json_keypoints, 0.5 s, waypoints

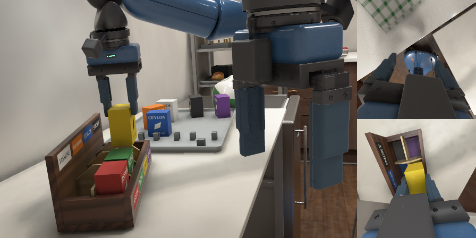R 609 -264 157, -4 -9 -99, -90 44 0, 41. L 562 156 165, 0 0 -100, 0 -100 0, 94. Base. Camera 787 418 287, -39 -89 -23, -91 42 -8
{"right": {"points": [614.0, -252.6, 275.9, 636.4, -277.1, 156.6, 581.9, -250.1, 156.4]}, "left": {"points": [561.9, 155.5, 284.9, 561.9, 98.6, 164.8, 561.9, 212.6, 164.9]}, "base": [0.0, 0.0, 0.000]}

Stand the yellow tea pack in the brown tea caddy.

{"right": {"points": [613.6, -253.3, 242.8, 635.2, -277.3, 123.5, 582.5, -251.2, 123.3]}, "left": {"points": [562.0, 155.9, 284.8, 562.0, 98.9, 164.8, 562.0, 212.9, 164.8]}, "base": [-0.1, 0.1, 0.000]}
